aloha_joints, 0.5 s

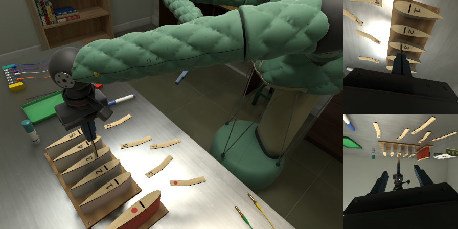R joints 93 8 -89 111 -145 59 -121, 669 359 194, 60 66 -46, -79 57 -22, 70. L joints -50 135 29 72 126 -73 -47, 893 584 150, 0 0 -100, 81 59 0, 2. Torso joints 562. Camera 738 1005 634, -10 -71 -69, -99 8 7
[-0.876, 2.364, 0.513, 1.259, 2.203, -1.272, -0.817, 0.02, 1.630, 0.134, -1.558, 1.932, -2.532, 1.036, -2.120, 0.63, 0.562]

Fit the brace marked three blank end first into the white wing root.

[-0.894, 2.362, 0.513, 1.264, 2.197, -1.253, -0.814, 0.00, 1.630, 0.133, -1.558, 1.931, -2.532, 1.035, -2.121, 0.63, 0.562]
